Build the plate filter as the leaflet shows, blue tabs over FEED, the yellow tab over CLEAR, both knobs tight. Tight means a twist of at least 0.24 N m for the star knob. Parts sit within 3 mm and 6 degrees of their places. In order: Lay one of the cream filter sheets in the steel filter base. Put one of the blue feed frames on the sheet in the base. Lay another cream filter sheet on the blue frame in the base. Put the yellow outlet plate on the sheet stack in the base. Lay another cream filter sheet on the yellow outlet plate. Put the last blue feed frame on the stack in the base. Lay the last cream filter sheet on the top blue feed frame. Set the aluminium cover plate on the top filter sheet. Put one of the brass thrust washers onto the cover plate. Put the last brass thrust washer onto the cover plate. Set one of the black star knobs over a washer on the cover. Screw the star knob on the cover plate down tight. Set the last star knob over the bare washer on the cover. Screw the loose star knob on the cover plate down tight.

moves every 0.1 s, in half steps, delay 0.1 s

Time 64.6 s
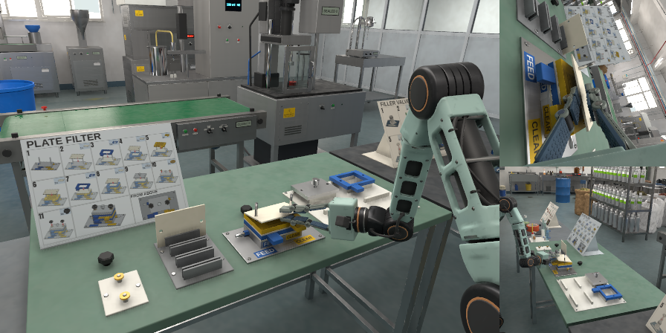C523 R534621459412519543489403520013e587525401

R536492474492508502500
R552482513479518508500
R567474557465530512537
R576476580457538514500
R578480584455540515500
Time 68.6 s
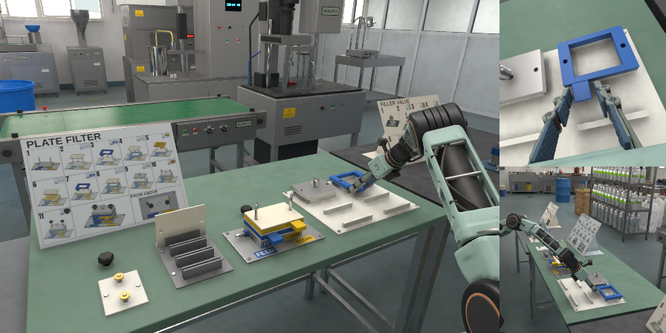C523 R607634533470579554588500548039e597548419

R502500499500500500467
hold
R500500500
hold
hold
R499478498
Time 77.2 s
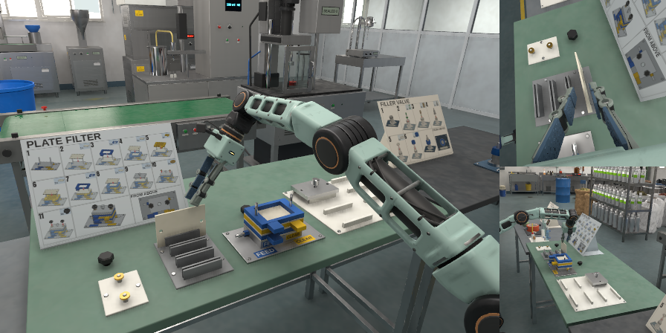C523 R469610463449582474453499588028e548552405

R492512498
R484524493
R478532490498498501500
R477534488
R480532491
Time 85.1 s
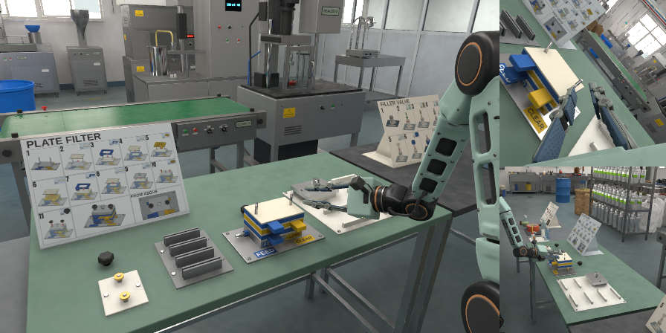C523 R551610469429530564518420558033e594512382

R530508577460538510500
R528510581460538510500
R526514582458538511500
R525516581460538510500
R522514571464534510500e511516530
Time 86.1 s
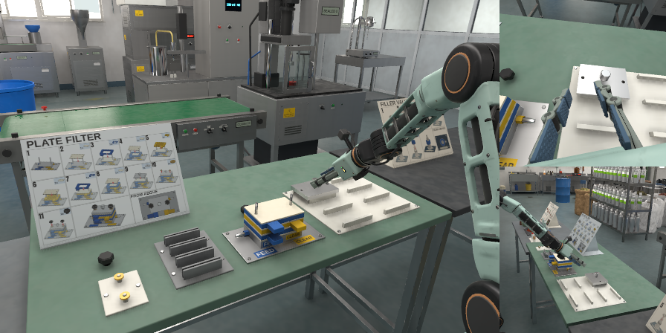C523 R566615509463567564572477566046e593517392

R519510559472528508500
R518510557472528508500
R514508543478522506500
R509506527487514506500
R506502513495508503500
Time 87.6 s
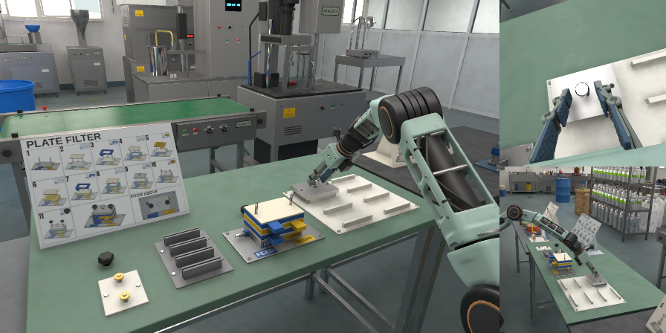C523 R568627531472580553588500548046e578540412

hold
R500500500
R500502500500500500460
R500502500500500500460
R500500500500500500460
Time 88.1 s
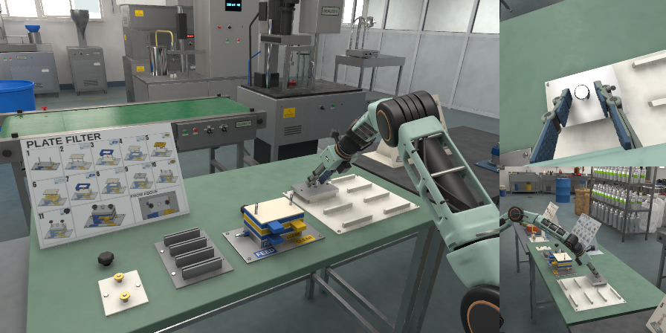C523 R567628532472580553588500548044e578541413

R500498500500500500466
hold
hold
hold
hold
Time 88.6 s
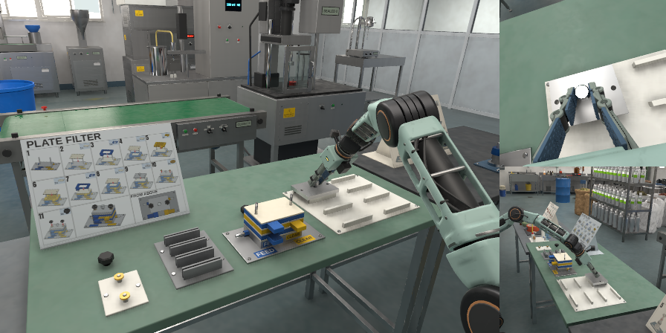C523 R567628532472580553588500548025e578541413

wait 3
R500496500
hold
hold
R499474498
R496450493
R480424470
R463414443
R448420422498500501500
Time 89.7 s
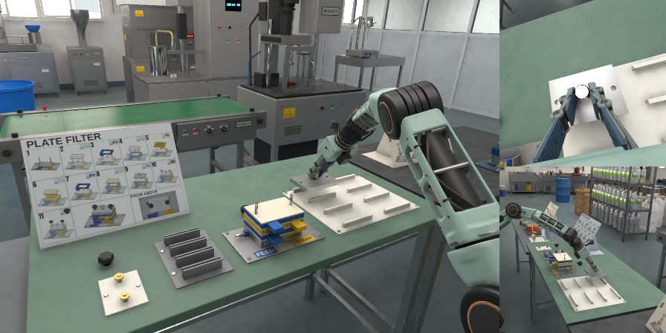C523 R564617528472580553588500547025e577536408

R443434409
R436446401496498500500
R436450398
R435458397497500502500
R434468395497500502500
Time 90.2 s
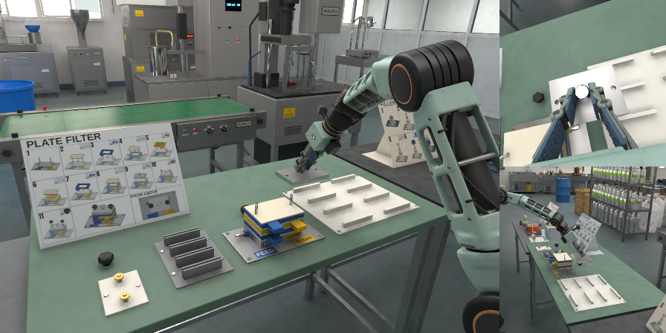C523 R548602503472581552588500547025e571518386

R431478394
R433486396496500500500
R437494403
R448498417497498502500
R463502438497498502500
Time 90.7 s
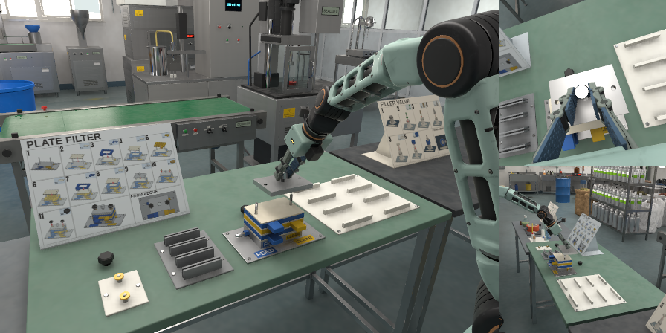C523 R530598476471582550588502547025e571508363

R476500461
R489500481
hold
hold
hold
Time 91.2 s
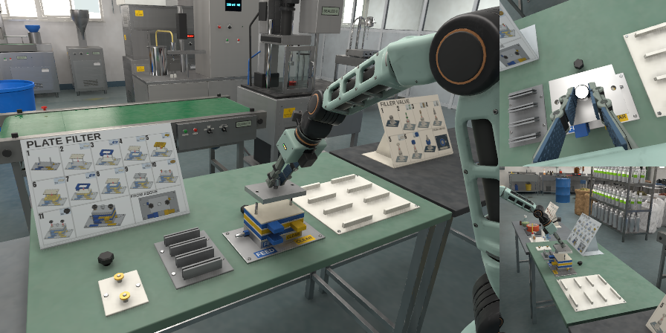C523 R525599469471582549588503548025e572506358

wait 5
R501508497
R501520497499502503500
R501522497
R501516497500500500500
R501512497
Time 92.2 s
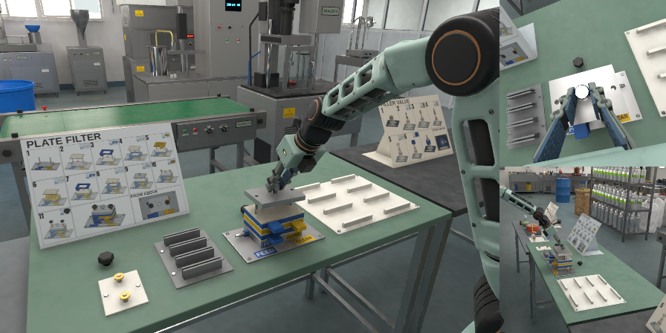C523 R525603469470582548588504547025e571506359

R502512499
R502506499
hold
hold
R502506499
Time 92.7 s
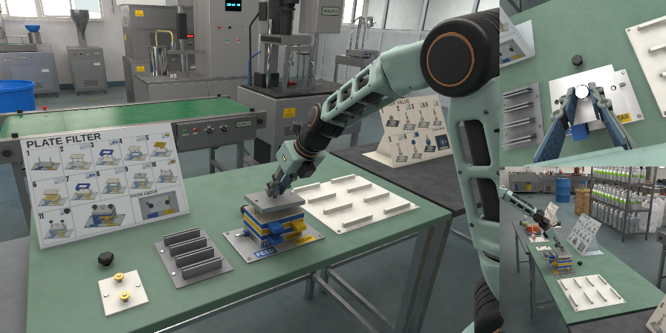C523 R525606469470582548588504547025e571507360

R501516502
R502518499504500500500
R500512496508500498500
R500510496508500498500
R500512496506498499500
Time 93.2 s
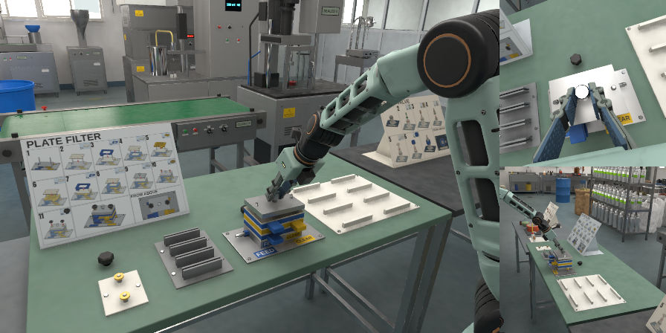C523 R525609468471581551588502547025e570507361

R502506496
hold
hold
R500500500500500500515
hold
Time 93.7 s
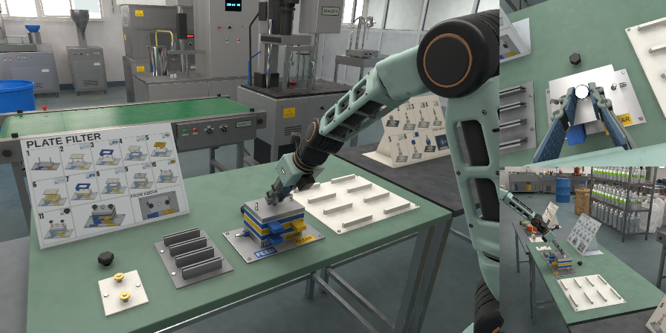C523 R525612468471580553588500548025e570507361

hold
hold
hold
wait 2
R506482487
R507466470
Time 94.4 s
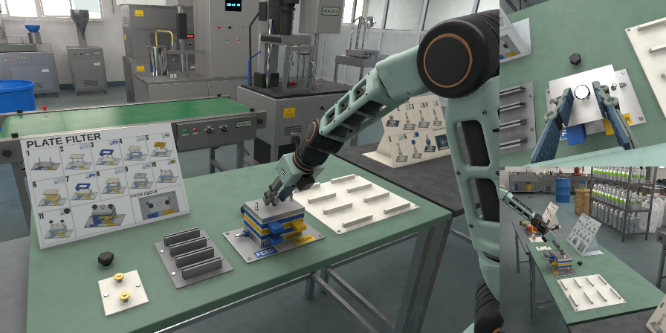C523 R525612468471580553588500548040e570507361

R486468443499494498500
R456482424499488498497
R431500413496486498500e498494454
R417512410496484498500e475502454
R413518410498482497500e462508453
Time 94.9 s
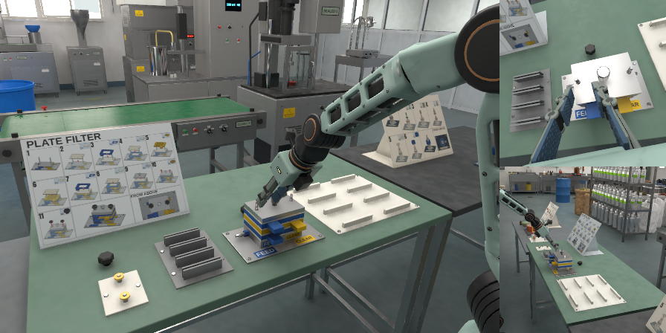C523 R517605452468580550584500554037e574504350

R411518411499480498500e456510450
R410520412497480499500e452514452
R406522414496480498500e457516463
R405524420496480498500
R402528423497480499500
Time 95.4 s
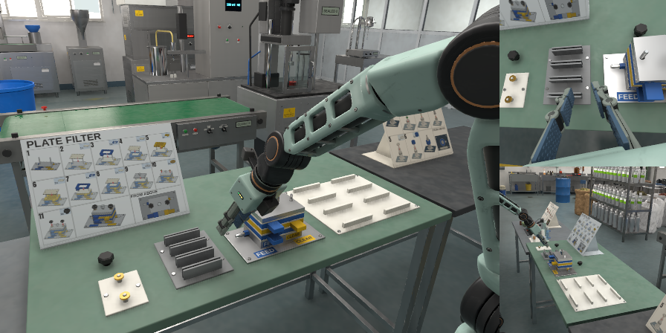C523 R492611428462582543573499568037e563507337

R401530429497480499500
R396532432497480499500
R396534439497482499500
R398536443497482499500
R405534447497482499500
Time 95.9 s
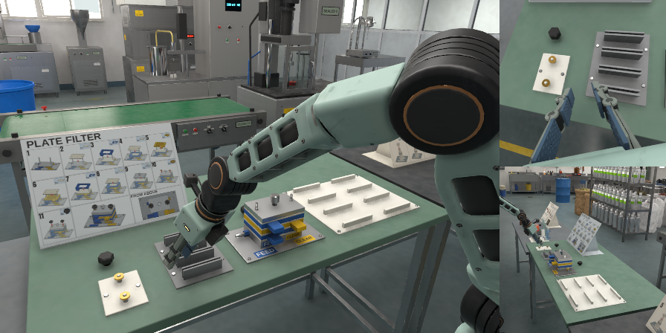C523 R464620409457584533560499580037e548515332

R416530457498484501500
R440522471498490501500
R461514482498494501500
R481504492
R497500499501498502500
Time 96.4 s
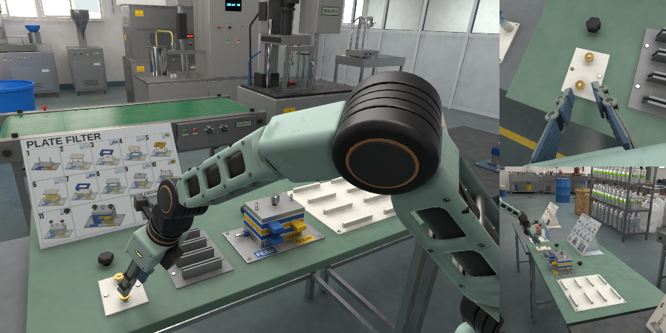C523 R444627398454585527550500586037e536524331

R500498500
hold
R498502501
R493510504
R486518508
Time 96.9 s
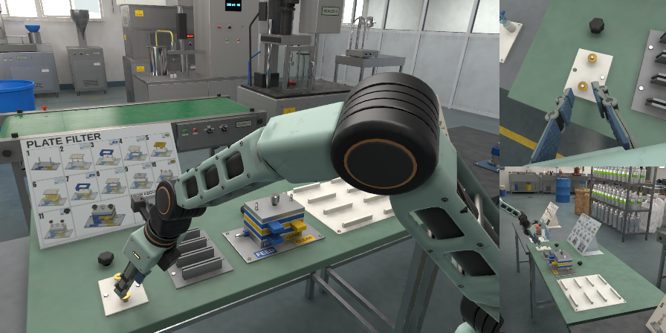C523 R444627398454585527550500587037e536524332

R480526510500498500500
R480530510501498502500
R485524509
R490516506
R497508502
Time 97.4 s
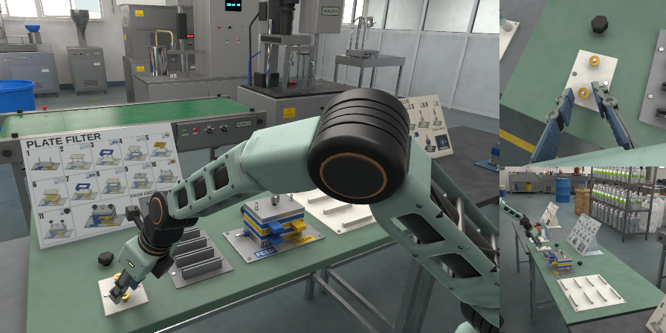C523 R439634401453584526549500587037e531529335

hold
hold
R500500500500500500479
hold
hold
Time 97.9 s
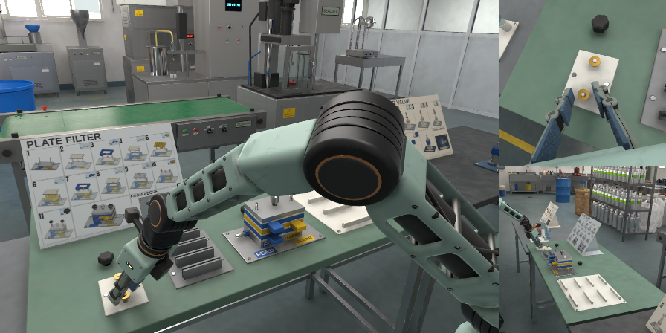C523 R439635401453584526549500587037e530529336

hold
hold
hold
R500500500500500500495
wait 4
R500478500
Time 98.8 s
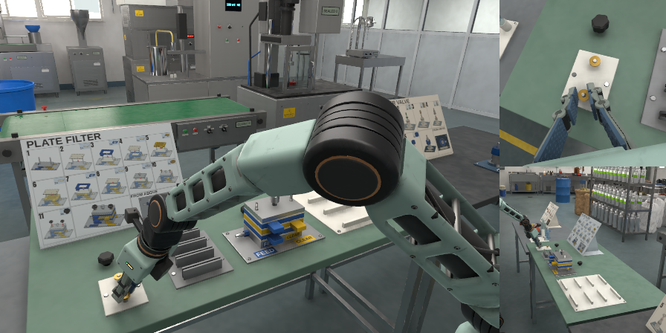C523 R439635401453584526549500587020e530529336

R505456504
R529442520500504500500
R553442541500508500500
R576450560500510500500
R586462569499510498500
